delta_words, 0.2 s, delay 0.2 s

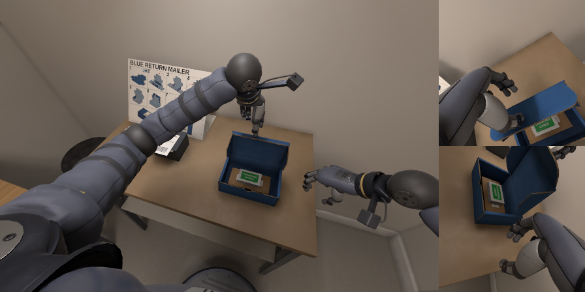R 295 497 242, 2 100 6, -61 -3 79, 41, tips 15 19 124, 24 75 125, 6 75 125, -10 40 66, -22 39 60. L 116 375 402, 12 97 -20, -29 -16 -94, 41, tips 15 -19 124, 24 -75 126, 6 -75 125, -9 -40 66, -21 -39 60. Base. Head 17 49. Camera 613, 0 75 66, 100 0 0

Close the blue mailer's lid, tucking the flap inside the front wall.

R right 0 open 1t500500500m500500500r500500500l500500500 L left 6 down 46 near 22 tipnear 7 tipleft 2 open 1t500500500m500500500r500500500l500500500 B500500500
